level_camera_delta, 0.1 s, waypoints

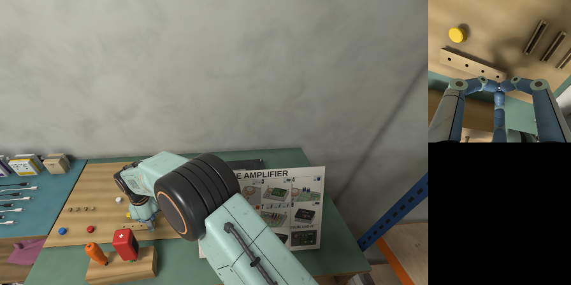R -234 717 381, 1 100 0, 100 -1 -5, 5, tips 0 -11 132, 9 5 132, -9 5 132. Base. Camera 762, 0 66 75, 100 0 0

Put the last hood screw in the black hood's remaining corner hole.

R509486514499501500495t500502499i497498498m502499498 B500500500
